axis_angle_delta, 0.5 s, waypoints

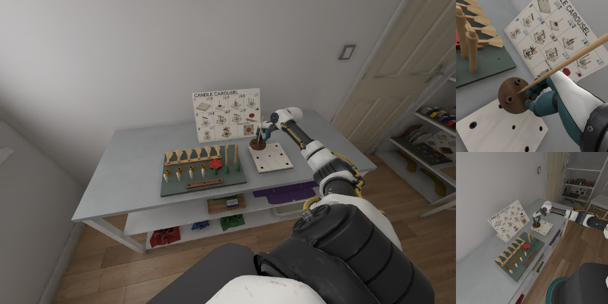R 473 -587 120, 0 1 -100, 100 7 0, 6, tips 16 36 124, 24 59 125, 6 56 125, -10 42 56, -22 42 51. Base. Head -36 45. Camera 71 -54 683, 56 -41 -72, -59 -81 1

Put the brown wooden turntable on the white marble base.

position: -5.5 -6.0 -5.3; rotation: -0.63 0.24 -0.74 0.9; gripper: 0.0; thumb: 0.1 1.7 -0.6; index: -0.2 -1.0 -0.4; middle: 0.0 -0.8 -0.4; ring: 0.0 0.1 -0.1; little: 0.0 0.0 -0.1
base: 0.0 0.0 0.0
